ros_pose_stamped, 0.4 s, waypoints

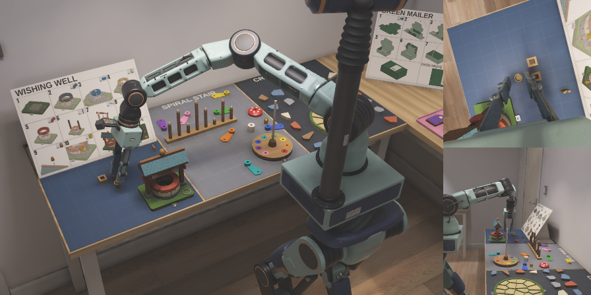R 429 555 863, -1 30 -95, 100 1 -1, 36. Base. Camera -831 871 1957, 69 -38 -62, -48 -88 0
pose: {position: {x: 0.4290, y: 0.5547, z: 0.8627}, orientation: {x: -0.697, y: -0.701, z: -0.106, w: 0.111}}
gripper: {position: 0.0361}
base: {forward: 0.0000, left: 0.0000, turn_left: 0.000}

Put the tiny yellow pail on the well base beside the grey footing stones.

pose: {position: {x: 0.4299, y: 0.5543, z: 0.8345}, orientation: {x: -0.697, y: -0.700, z: -0.106, w: 0.111}}
base: {forward: 0.0001, left: 0.0003, turn_left: 0.000}
